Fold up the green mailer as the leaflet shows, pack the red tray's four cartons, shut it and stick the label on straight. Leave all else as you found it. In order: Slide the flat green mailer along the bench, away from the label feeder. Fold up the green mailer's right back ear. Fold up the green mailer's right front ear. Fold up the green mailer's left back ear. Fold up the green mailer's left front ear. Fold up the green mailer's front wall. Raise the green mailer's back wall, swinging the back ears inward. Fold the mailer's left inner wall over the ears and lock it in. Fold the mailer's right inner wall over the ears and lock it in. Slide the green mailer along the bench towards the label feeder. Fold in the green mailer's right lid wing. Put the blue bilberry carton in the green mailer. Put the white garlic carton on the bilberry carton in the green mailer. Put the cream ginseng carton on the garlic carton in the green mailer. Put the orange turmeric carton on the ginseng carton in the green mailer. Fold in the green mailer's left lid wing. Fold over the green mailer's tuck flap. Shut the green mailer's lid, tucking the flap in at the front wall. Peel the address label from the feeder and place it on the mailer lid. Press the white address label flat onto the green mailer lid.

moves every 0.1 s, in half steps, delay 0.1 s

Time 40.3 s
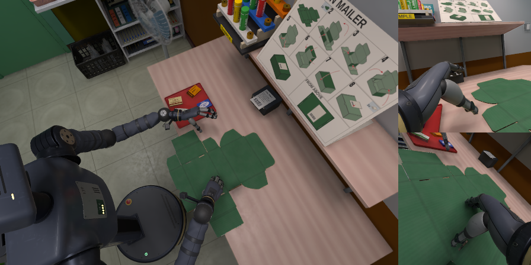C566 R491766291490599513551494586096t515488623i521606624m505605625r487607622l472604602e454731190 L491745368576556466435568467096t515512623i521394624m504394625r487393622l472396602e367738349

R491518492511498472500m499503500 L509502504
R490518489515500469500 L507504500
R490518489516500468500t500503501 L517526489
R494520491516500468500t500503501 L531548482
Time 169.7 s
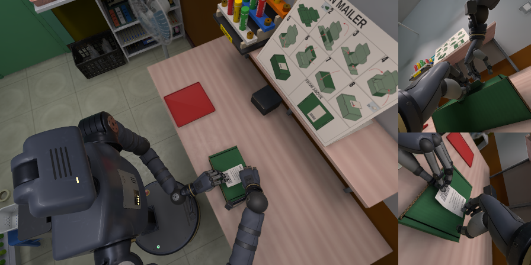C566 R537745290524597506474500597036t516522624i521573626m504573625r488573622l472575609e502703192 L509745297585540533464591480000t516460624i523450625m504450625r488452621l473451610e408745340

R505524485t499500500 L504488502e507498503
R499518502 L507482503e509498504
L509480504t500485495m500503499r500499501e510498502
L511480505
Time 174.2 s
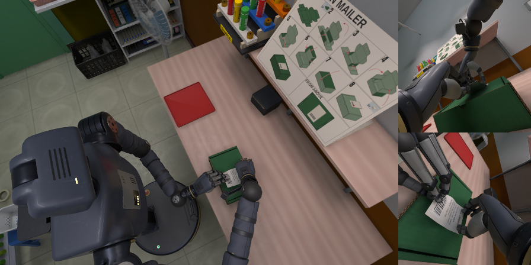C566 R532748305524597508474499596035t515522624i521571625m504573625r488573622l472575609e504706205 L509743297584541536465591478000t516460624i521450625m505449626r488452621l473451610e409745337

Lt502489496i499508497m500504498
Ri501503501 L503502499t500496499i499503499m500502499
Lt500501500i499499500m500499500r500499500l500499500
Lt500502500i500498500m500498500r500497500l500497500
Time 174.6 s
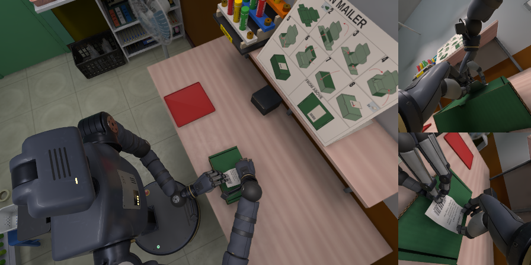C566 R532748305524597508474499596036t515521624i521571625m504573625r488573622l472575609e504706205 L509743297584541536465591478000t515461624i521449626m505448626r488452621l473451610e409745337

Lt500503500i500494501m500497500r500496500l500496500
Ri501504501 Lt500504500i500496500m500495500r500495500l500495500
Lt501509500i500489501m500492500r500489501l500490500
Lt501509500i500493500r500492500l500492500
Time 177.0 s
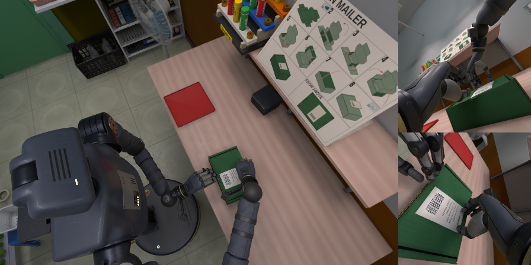C566 R532748305523597508474498596037t515521624i521573625m504573625r488573622l472575609e504706205 L496741299584541536465591478014t515468625i521439625m504439626r487438621l473436610e401745340

L414480599e427460601
Ri500505502 L448488560
L484496521
hold
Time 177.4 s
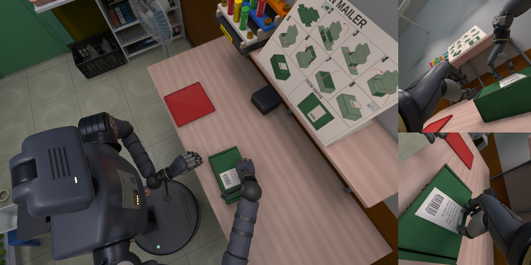C566 R532747305524597508474499596036t515521624i521571626m504573625r488573622l472575609e504706205 L481738316584541536465591478014t515468625i521439625m504439626r487438621l473436610e387738360

Ri501507501
hold
Ri501506500
L504502502
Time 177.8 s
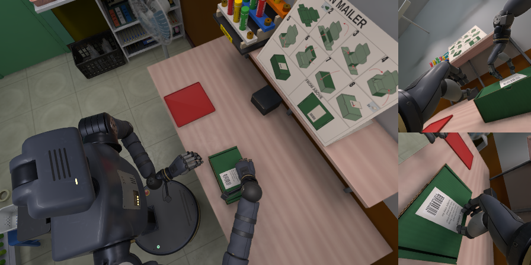C566 R532747305524597508474499596036t515521624i521572626m504573625r488573622l472575609e504706205 L481738316584541536465591478014t515468625i521439625m504439626r487438621l473436610e387738360

L505502503
hold
hold
hold
R498494499
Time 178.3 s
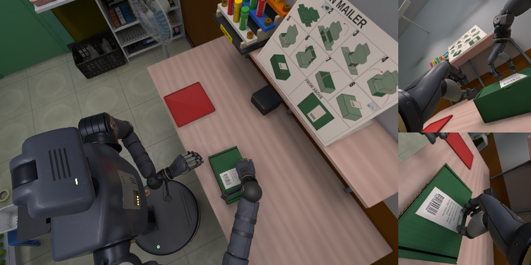C566 R532748305524597508474499596037t515521624i521572625m504573625r488573622l472575609e504706205 L482738316584541536465591478014t515468625i521439625m504439626r487438621l473436610e387738360

R491478496497502501500 L502502501
R460478486i501501500
R431492473i500496499
R445506477i499495499
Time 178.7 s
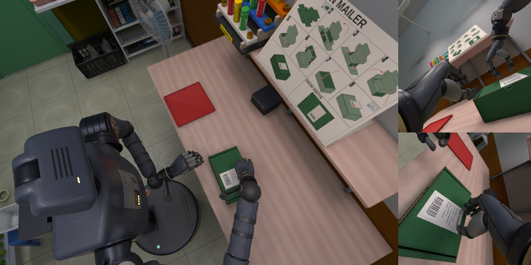C566 R527745303523597507474500597039t515521624i522577626m504573625r488573622l472575609e503706200 L482738316584541536465591478014t515468625i521439625m504439626r487438621l473436610e387738360

R480516491
R499524502
R503524503i500499500e499502502
hold
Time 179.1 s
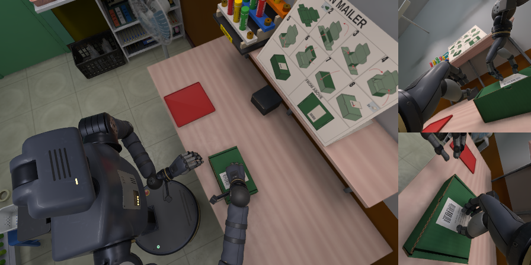C566 R522747301523597507475500597037t515521624i521573625m504573625r488573622l472575609e502707198 L482738316584541536465591478014t515468625i521439625m504439626r487438621l473436610e387738360

R499504497
R492490494
R482476492i501501501
R463478485
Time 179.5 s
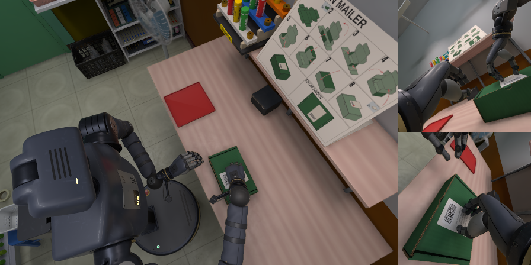C566 R520747301523597507474499597037t515521624i521572625m504573625r488573622l472575609e502706197 L482738316584541536465591478014t515468625i521439625m504439626r487438621l473436610e387738360

R447494480
R463508485
R487516494
R500522500
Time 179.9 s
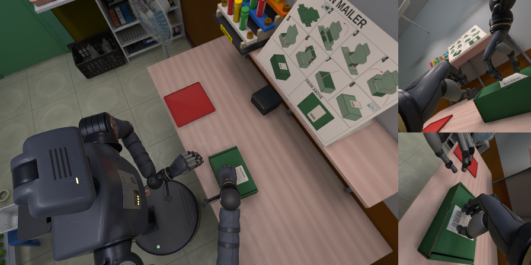C566 R513746297523597507475500597037t515521624i521573626m504573625r488573622l472575609e500707194 L482738316584541536465591478014t515468625i521439625m504439626r487438621l473436610e387738360

R501524503
R499516502
R499512497i500501500
hold
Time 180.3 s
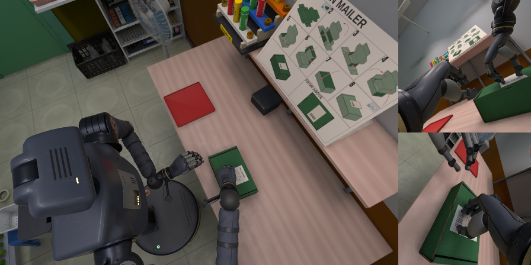C566 R512748298523597508474499597036t515521624i521571625m504573625r488573622l472575609e499708194 L482738316584541536465591478014t515468625i521439625m504439626r487438621l473436610e387738360

Ri500502500
R502504496t500496500i501507500m500504500r500504500l500505500 Lt500504500i500496501m500496500r500496500l499497500
R505470489496502500500t500488500i501517500m500513500r500512500l500513500 Lt500512500i500487501m500488500r500490500l500491500
R512434479497506501500t500484500i501524499m500516500r500513500l500516499 Lt500520499i500481500m500482499r500484501l499484500
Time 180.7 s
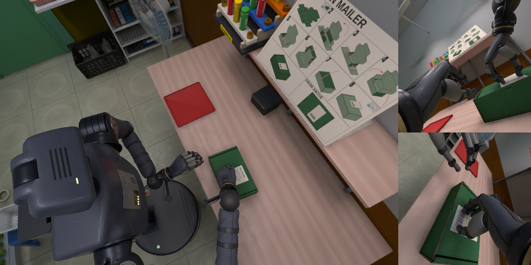C566 R513748297523597507475499597041t515519624i521575625m504575625r488575622l472578609e500707193 L482738316584541536465591478018t515470625i521437626m504436626r487436621l473434610e387738360

R524442449501514503500i500513500r500512499 Lt500519500i500481500m500485500r500481500l500484500
R534478417503522503500i500503500 Lm500488500r500488500
R540500399505526504500i500497501 Lr500493500l501494499
R542506396505526504500l500499501 Ll500496499
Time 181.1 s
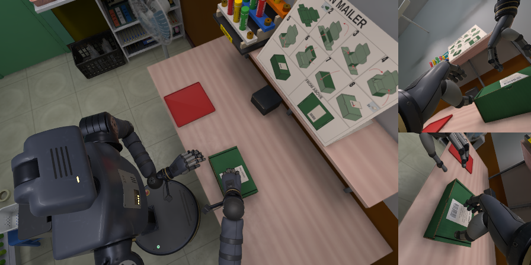C566 R518739285522597505486498599071t515505624i521591625m504589625r488589621l472592608e496701179 L482738316584541536465591478058t515490625i521416626m504418626r487417622l472417610e387738360

R540506399505526504500
R539506401504528506500l500499500
R541506402504528506500l500501500
R539506406503524503500
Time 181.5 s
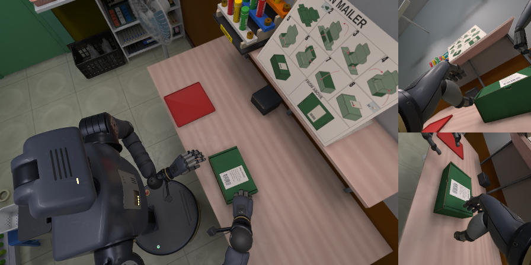C566 R526740265520598505504494600071t515504624i521590626m504589625r488589621l473589609e488696165 L482738316584541536465591478060t515491625i521415626m504416626r487415622l473413609e387738360

R525504441502514501500
R507502479500506500500
hold
hold
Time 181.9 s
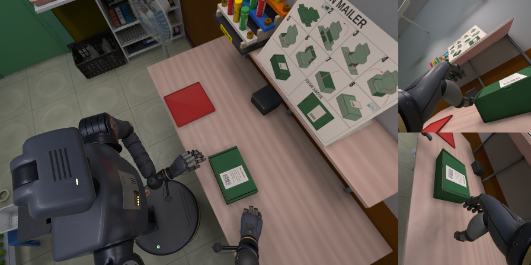C566 R531741252518598504516493598071t515504624i521590626m504589625r488589621l473590609e482690157 L482738316584541536465591479060t515491625i521415626m504416626r487415622l473413609e387738360

hold
R500500500
L499498497
L497498497
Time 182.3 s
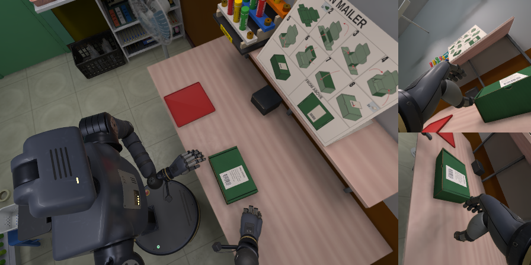C566 R531741252519598504516493598071t515504624i521590626m504589625r488589621l473591609e482690157 L482738316584541536465591478060t515491625i521415626m504416626r487415622l473413609e387738360

hold
hold
hold
hold
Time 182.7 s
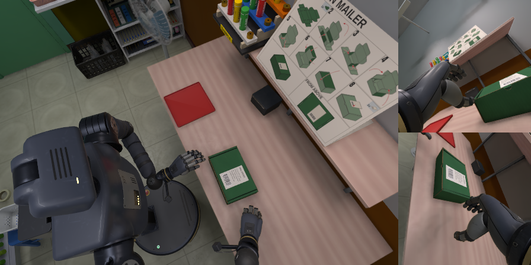C566 R531741252519598504516493598071t515504624i521590626m504589625r488589621l473591609e482690157 L482738315584541536465591478060t515491625i521415626m504416626r487415622l473413609e387738360

hold
hold
hold
hold
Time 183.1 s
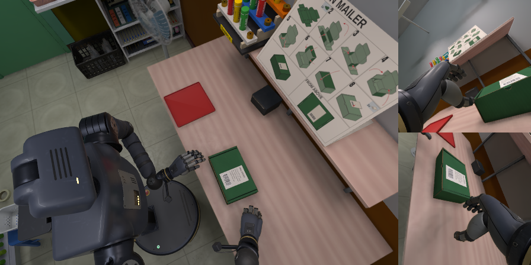C566 R531741252519598504516493598071t515504624i521590626m504589625r488589621l473591609e482690157 L482738315584541536465591478060t515491625i521415626m504416626r487415622l473413609e387738360

hold
hold
hold
hold
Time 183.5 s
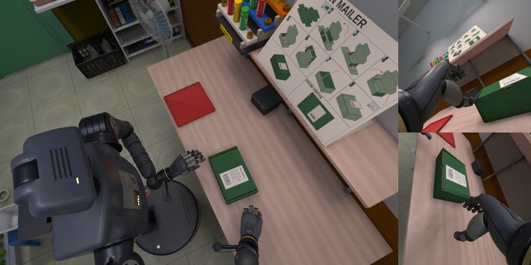C566 R531741252519598504516493598071t515504624i521590626m504589625r488589621l473591609e482690157 L482738315584541536465591478060t515491625i521415626m504416626r487415622l473413609e387738360

done
